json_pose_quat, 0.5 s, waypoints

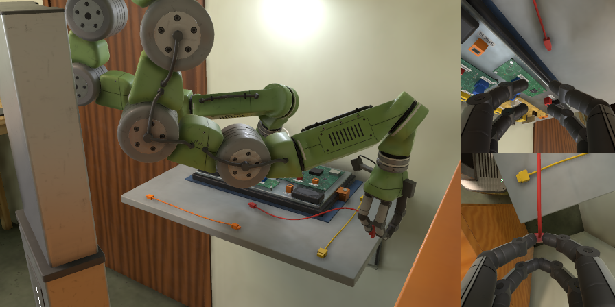R 448 -362 118, 0 6 -100, 100 9 1, 4, tips 19 -8 145, 18 12 146, -18 5 145, -18 -4 145. L 434 49 115, 10 47 -87, -97 23 1, 26, tips 18 21 147, 18 -21 147, -18 -21 147, -18 21 147. Base. Camera -249 -852 618, 51 77 -38, 83 -55 0
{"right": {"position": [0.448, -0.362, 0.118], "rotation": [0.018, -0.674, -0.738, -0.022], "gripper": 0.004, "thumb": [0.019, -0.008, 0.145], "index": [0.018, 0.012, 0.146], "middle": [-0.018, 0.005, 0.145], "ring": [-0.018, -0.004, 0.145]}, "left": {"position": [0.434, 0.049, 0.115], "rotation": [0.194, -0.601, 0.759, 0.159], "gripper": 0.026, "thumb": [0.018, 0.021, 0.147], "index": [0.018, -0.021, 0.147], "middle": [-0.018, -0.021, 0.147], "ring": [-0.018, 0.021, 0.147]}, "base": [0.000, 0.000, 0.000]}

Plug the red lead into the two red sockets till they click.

{"right": {"position": [0.404, -0.347, 0.116], "rotation": [0.167, -0.696, -0.677, -0.171], "gripper": 0.000, "thumb": [0.018, 0.032, 0.113], "index": [0.018, -0.043, 0.091], "middle": [-0.018, -0.044, 0.094], "ring": [-0.018, 0.044, 0.093]}, "left": {"position": [0.413, -0.004, 0.075], "rotation": [0.231, -0.657, 0.680, 0.229], "gripper": 0.027}}
